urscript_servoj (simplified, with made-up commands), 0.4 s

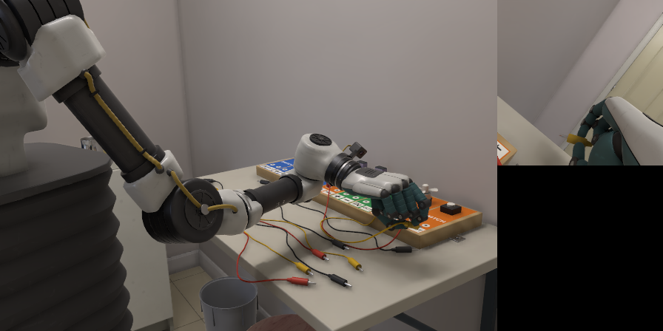R joints 18 18 70 -52 -91 95, 427 -545 931, -4 -54 -84, -16 -83 53, 1, tips 18 35 106, 19 57 108, 7 45 64, -10 42 57, -22 41 52. Torso joints 412. Base. Camera -292 -756 1261, 76 59 -28, 60 -80 -5
servoj([0.3224, 0.3204, 1.2265, -0.9094, -1.5956, 1.6541])
rq_move(253)
set_thumb([0.018, 0.035, 0.106])
set_index([0.019, 0.057, 0.108])
set_middle([0.007, 0.045, 0.064])
set_ring([-0.010, 0.042, 0.057])
set_little([-0.022, 0.041, 0.052])
set_torso([0.412])
set_base([0.000, 0.000, 0.0000])

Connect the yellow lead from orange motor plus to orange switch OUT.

servoj([0.3201, 0.3227, 1.2413, -1.0174, -1.3710, 1.2327])
rq_move(255)
set_thumb([0.018, 0.040, 0.104])
set_index([0.020, 0.051, 0.105])
set_ring([-0.010, 0.042, 0.056])
set_little([-0.022, 0.042, 0.051])
